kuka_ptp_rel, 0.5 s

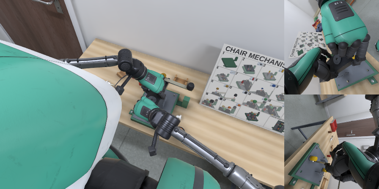R joints 38 52 -77 127 20 -39 -16, 365 -25 952, 61 1 -79, 0 100 1, 32, tips 16 17 124, 13 83 125, 7 45 62, -10 43 56, -22 42 51. L joints 52 33 -71 99 67 -53 -37, 439 -21 962, 24 1 -97, -1 100 1, 33, tips 15 -16 125, 17 -81 125, 7 -45 63, -10 -43 56, -22 -41 51. Torso joints 397. Base. Camera 9 -166 1664, 49 23 -84, 41 -91 -1

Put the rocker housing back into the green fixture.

R: PTP_REL {A1 -0.88, A2 0.02, A3 -0.18, A4 -1.07, A5 -0.95, A6 1.31, A7 0.03}
R: GRIP(16.6)
L: PTP_REL {A1 -0.52, A2 -0.68, A3 -0.45, A4 -1.03, A5 -0.57, A6 0.75, A7 -0.29}
L: GRIP(17.8)
